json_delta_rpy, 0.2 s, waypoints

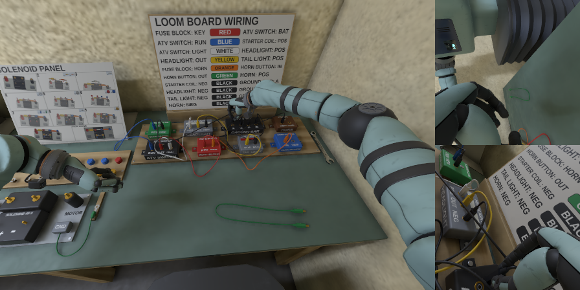R 688 -121 81, 11 9 -99, 76 64 14, 1, tips 12 28 104, 13 47 105, 5 38 53. L 383 227 145, 47 -53 -70, 70 71 -7, 13, tips 15 -21 91, 15 -57 91, 5 -37 62. Base. Head -5 43. Camera 122 -5 546, 66 -6 -75, -9 -100 1

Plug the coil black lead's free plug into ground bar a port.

{"right": {"position": {"x": -5.1, "y": -3.1, "z": -0.4}, "rotation": {"roll": 0.3, "pitch": 0.1, "yaw": 0.0}, "grip": 0.00, "thumb": {"thumb_x": 2.3, "thumb_y": 12.2, "thumb_z": -3.6}, "index": {"index_x": 2.7, "index_y": -12.2, "index_z": -4.9}, "middle": {"middle_x": 0.0, "middle_y": 0.0, "middle_z": -0.1}}, "left": {"position": {"x": -0.1, "y": -0.4, "z": 0.1}, "thumb": {"thumb_x": 0.0, "thumb_y": 0.3, "thumb_z": 0.0}, "index": {"index_x": 0.1, "index_y": -0.3, "index_z": 0.1}, "middle": {"middle_x": 0.0, "middle_y": 0.0, "middle_z": -0.1}}, "base": {"forward": 0.0, "left": 0.1, "turn_left": 0.0}}
